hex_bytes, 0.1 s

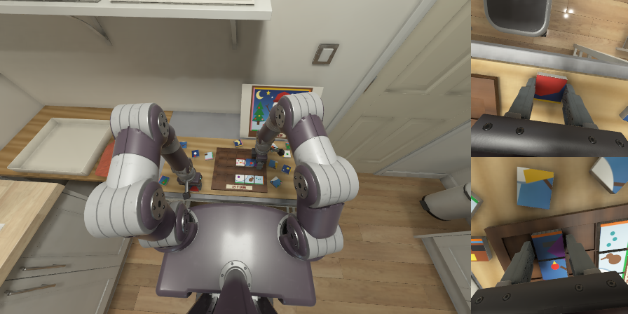R 124 732 405, 0 100 1, -5 1 -100, 53. L -202 743 274, -1 100 0, -100 -1 9, 44. Base. Camera 774, 0 86 51, 100 0 0

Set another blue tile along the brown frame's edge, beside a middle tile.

8007FB7FF8008008005F37FB7FC80080080080099D800800800
